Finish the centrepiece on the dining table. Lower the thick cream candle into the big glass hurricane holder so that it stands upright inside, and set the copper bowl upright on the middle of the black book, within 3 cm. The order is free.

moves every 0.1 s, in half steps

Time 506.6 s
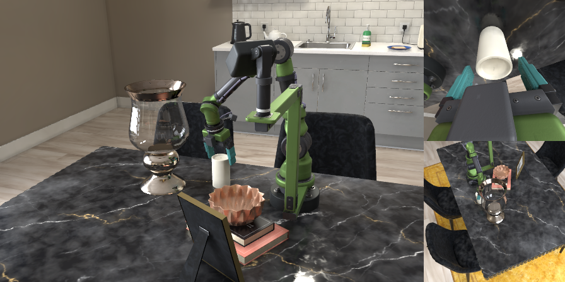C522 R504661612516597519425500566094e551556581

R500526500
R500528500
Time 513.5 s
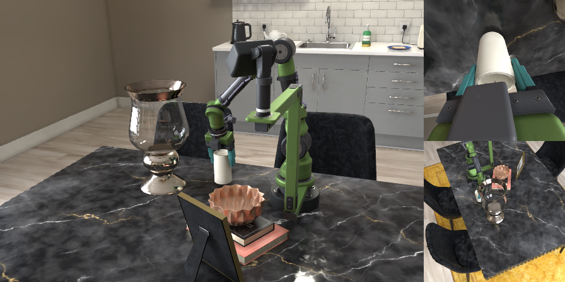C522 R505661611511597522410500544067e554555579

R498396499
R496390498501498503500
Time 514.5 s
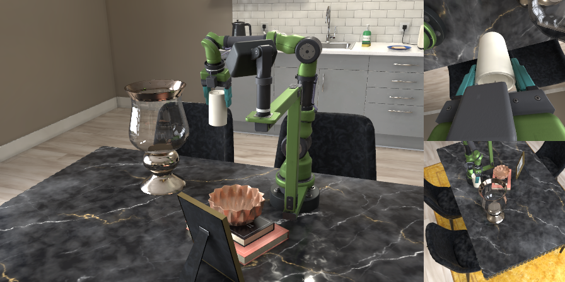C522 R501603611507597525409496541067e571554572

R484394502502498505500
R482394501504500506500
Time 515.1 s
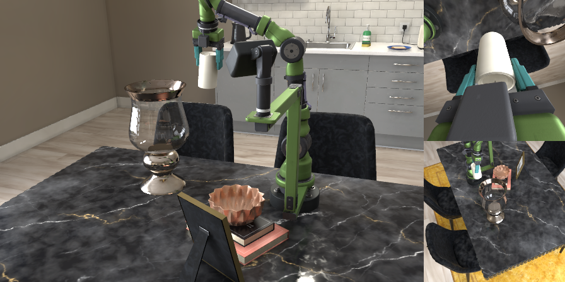C522 R493570612499596529409487540067e558554577

R427440503506500516500
R413470503505500518500
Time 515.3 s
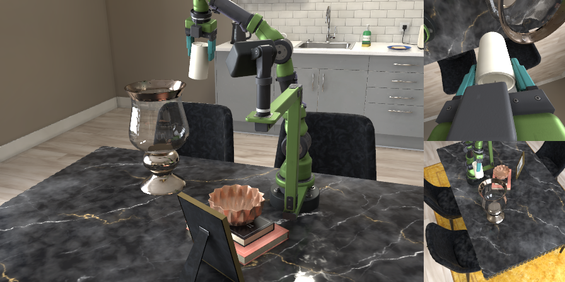C522 R485563612494595531410481539067e549556580

R415494504504500515500
R429508503503500512500
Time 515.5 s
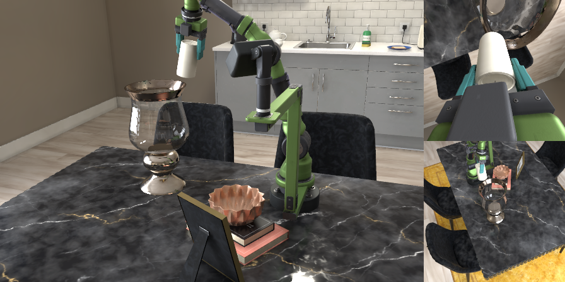C522 R476562613488594532411476539067e541558582

R453510503503500508500
R478504501
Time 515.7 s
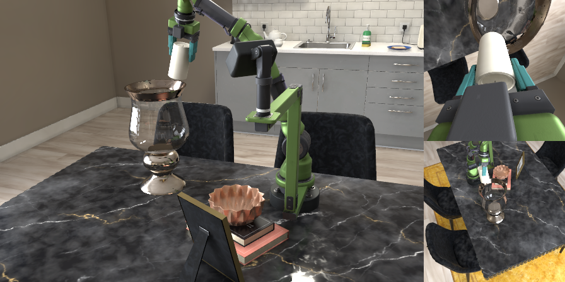C522 R470564613486593533412473539067e537560582

hold
hold
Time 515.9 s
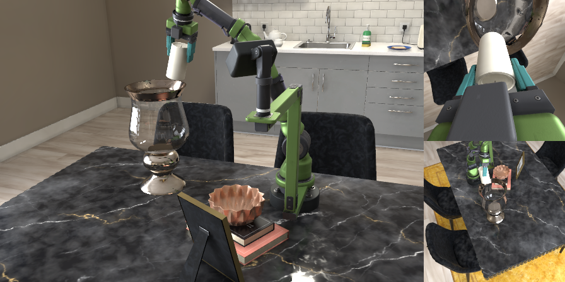C522 R469564613485593533412473539067e536560583

R502498501
R491506500
R473520501499502502500
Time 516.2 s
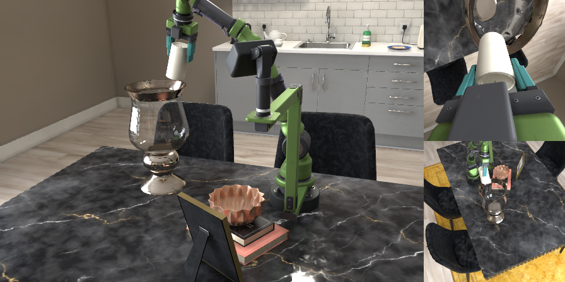C522 R469564613485593533412472539067e536560583

R457536503
R449546506498502499500
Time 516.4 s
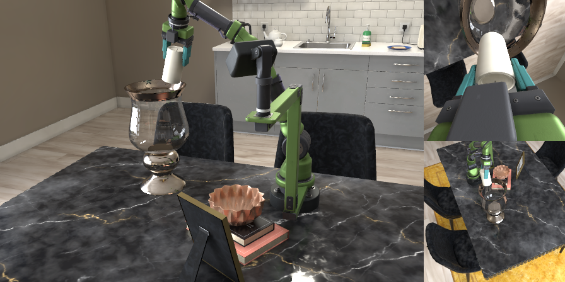C522 R464568613485593533413472540067e534561583

R451556507495502496500
R457562509495500491500
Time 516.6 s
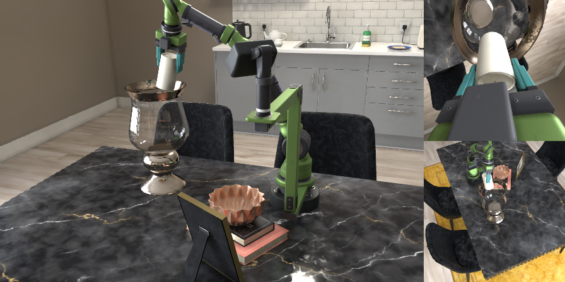C522 R459574614487594531412474541067e530563585

R464564512496500489500
R469566515494502489500
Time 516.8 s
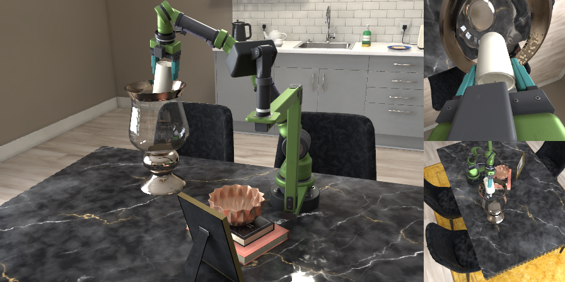C522 R455580615490595530412478541067e526566586

R475568517492502488500
R480570520493502486500
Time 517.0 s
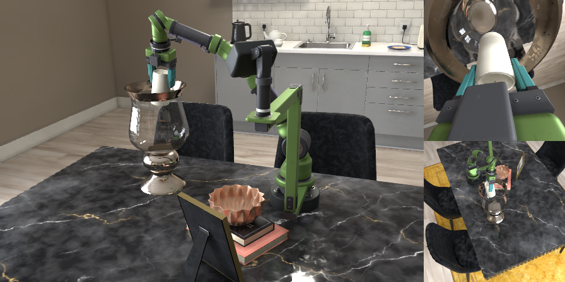C522 R452589617496596527411484543067e522568588

R486572518495502487500
R492574514494500489500
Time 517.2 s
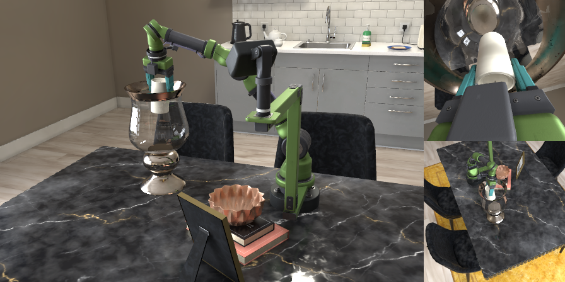C522 R450598619501597525411490544067e520570590

R494574504493500490500
R494574493495500491500
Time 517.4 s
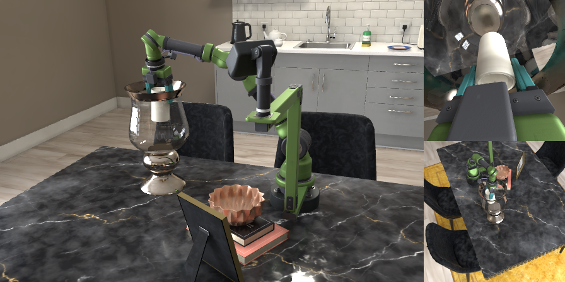C522 R449606620505597523410494544067e520571591

R492572479498500490500
R491568472501502492500e492508503
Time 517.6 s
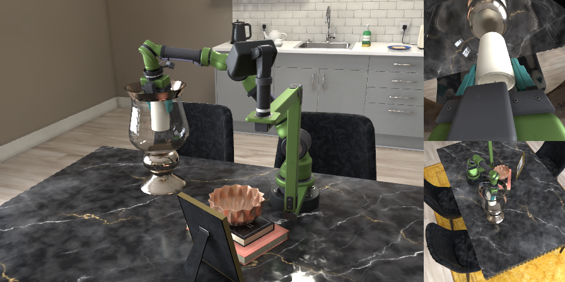C522 R448614618508597522410498544067e519572591

R491562470
R495554482501500498500
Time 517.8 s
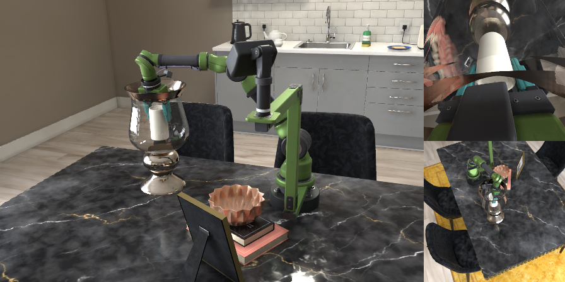C522 R447621615510597523410499544067e518572592

R499542493
R501528498
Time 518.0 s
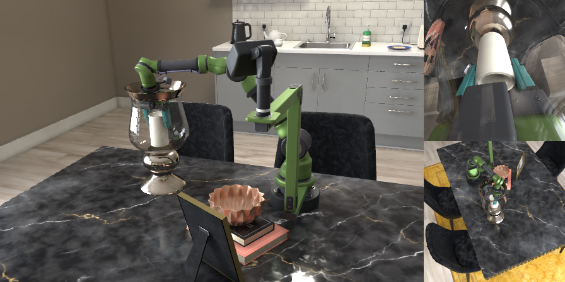C522 R447627614511597523410499544067e518572592

R501514498
hold
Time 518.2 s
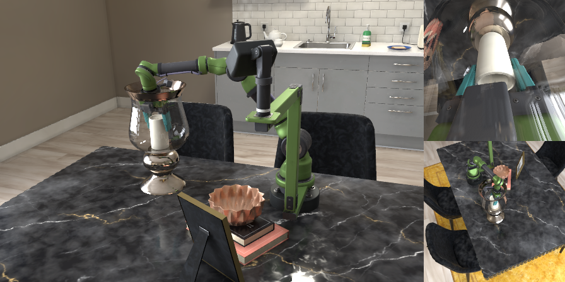C522 R447628614510597523410499544067e518572592

hold
R500502500500500500517
hold
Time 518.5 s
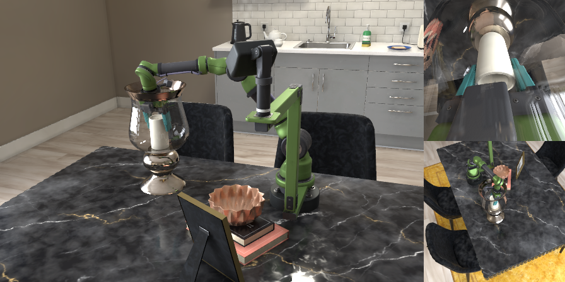C522 R447628614510597523410499544067e518572592

hold
R500502500
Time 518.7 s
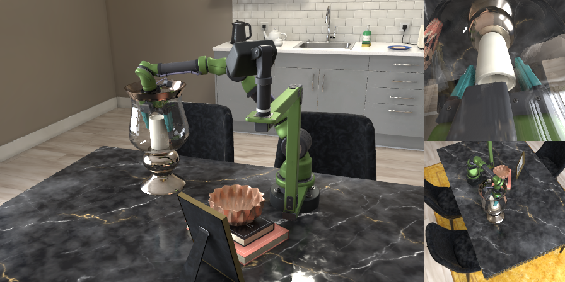C522 R447629614511597522410500544084e518572592

R500498500
R500480500
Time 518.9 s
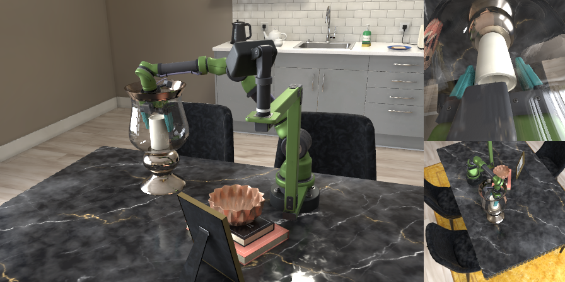C522 R447629614511597522410500544084e518572592

R499458502
R501444503
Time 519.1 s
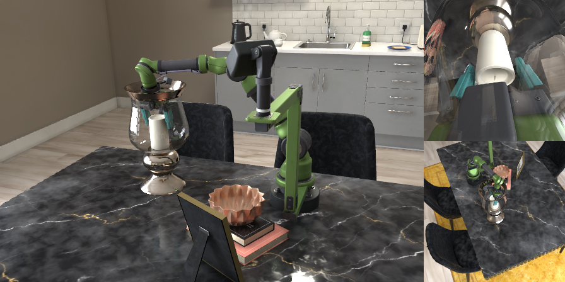C522 R447624614510597523410499544084e518572592

R502436505497500503500
R501426512493500510500
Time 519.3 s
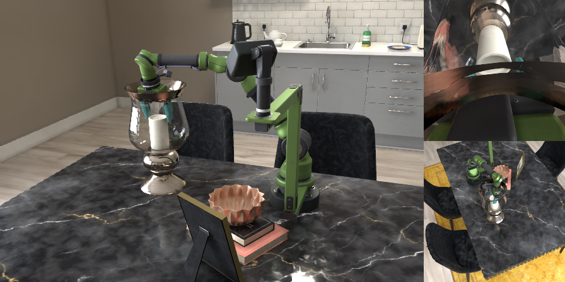C522 R447617615509597522410499544084e518572591

R503416517490498517500
R504414511489498524500
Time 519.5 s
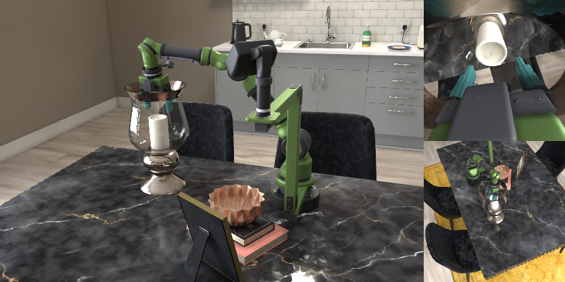C522 R448608616503598518410495544084e520571592

R503414499490498528500
R506412485493498532500
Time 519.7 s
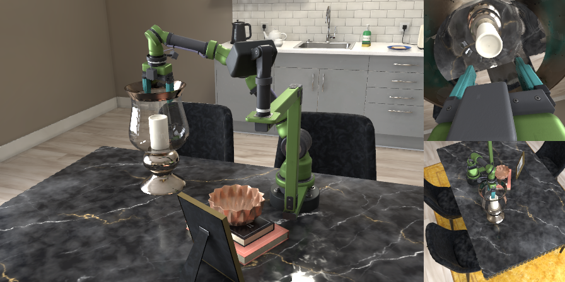C522 R448599616493599514411487544084e523569592

R514406478494498532500
R523402477499498532500
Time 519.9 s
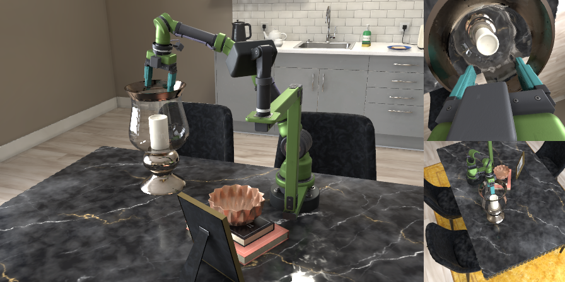C522 R449589614480597512413477543084e530565591

R529404478500498530500
R528420482500498524500
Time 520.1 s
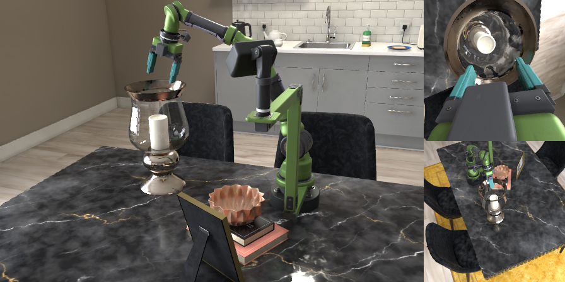C522 R452578612469594512416467543084e537561589

R521442487501498518500
R511470494
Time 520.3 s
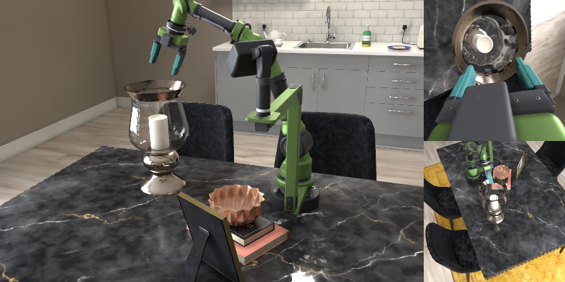C522 R455571610462592512418461542084e541559587

R503490497501500503500
hold
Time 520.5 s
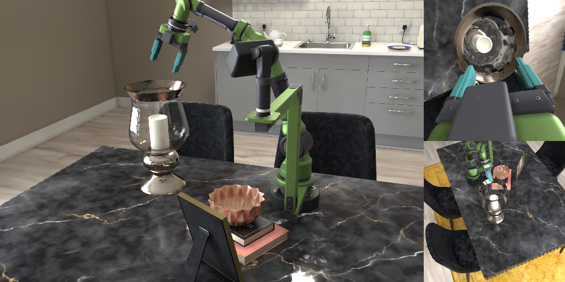C522 R455570610461591512418460542084e542559587

hold
hold
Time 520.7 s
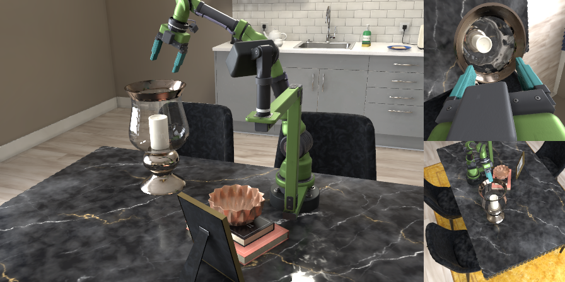C522 R455570610461591512418460542084e542559587

hold
hold
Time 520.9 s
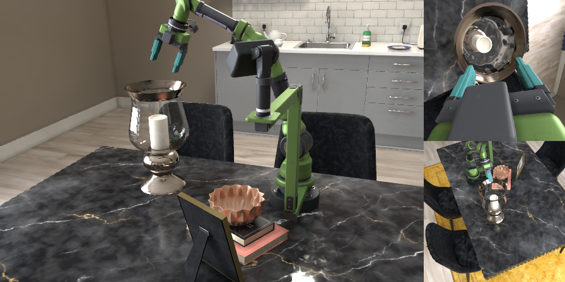C522 R455570610461591512418460542084e542559587

hold
hold
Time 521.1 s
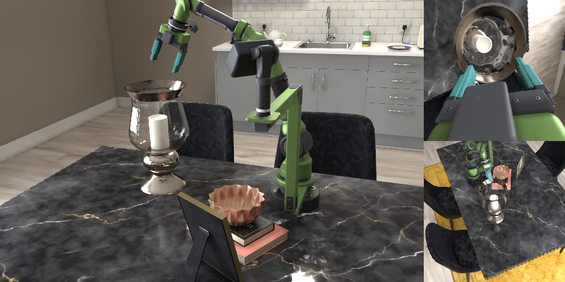C522 R455570610461591512418460542084e542559587

hold
hold
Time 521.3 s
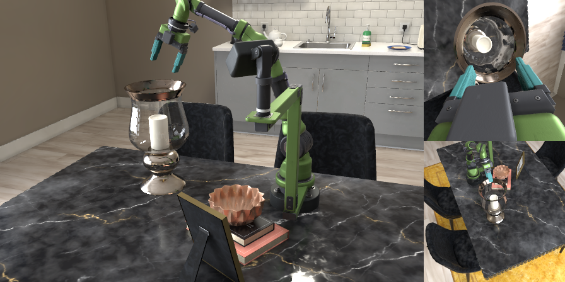C522 R455570610461591512418460542084e542559587

done
